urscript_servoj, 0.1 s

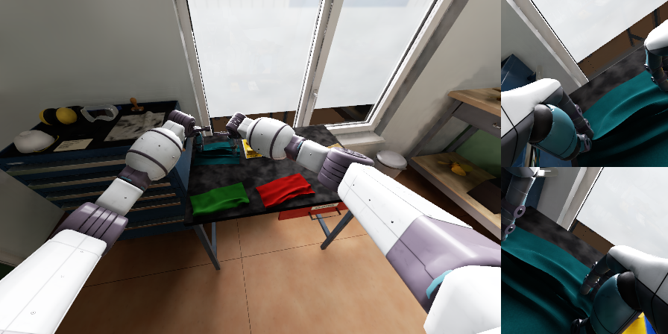R joints 89 19 -71 64 37 -61 49, 955 -49 822, 0 0 -100, 100 0 0, 45, tips 21 25 153, 29 90 154, 6 91 155. L joints 78 19 -44 67 28 -68 30, 961 134 851, -1 0 -100, -100 1 1, 0, tips 19 -52 153, 30 -65 156, 6 -72 154. Torso joints 465. Base. Head -10 45. Camera 204 -14 1426, 70 -12 -71, -17 -99 0
servoj([1.5509, 0.3355, -1.2417, 1.1189, 0.6438, -1.0660, 0.8579]) # right
rq_move(159) # right
set_thumb([0.021, 0.025, 0.153]) # right
set_index([0.029, 0.090, 0.154]) # right
set_middle([0.006, 0.091, 0.155]) # right
servoj([1.3663, 0.3364, -0.7699, 1.1677, 0.4851, -1.1948, 0.5275]) # left
rq_move(255) # left
set_thumb([0.019, -0.052, 0.153]) # left
set_index([0.030, -0.065, 0.156]) # left
set_middle([0.006, -0.072, 0.154]) # left
set_torso([0.465])
set_base([0.000, 0.000, 0.0000])
set_head([-0.1730, 0.7868])

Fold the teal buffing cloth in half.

servoj([1.5450, 0.3312, -1.2422, 1.1086, 0.6390, -1.0568, 0.8572]) # right
set_thumb([0.022, 0.025, 0.153]) # right
servoj([1.3668, 0.3357, -0.7700, 1.1654, 0.4854, -1.1938, 0.5266]) # left
set_thumb([0.022, -0.062, 0.150]) # left
set_index([0.029, -0.056, 0.152]) # left
set_middle([0.006, -0.073, 0.154]) # left
set_base([0.000, 0.000, 0.0001])
set_head([-0.1709, 0.7855])
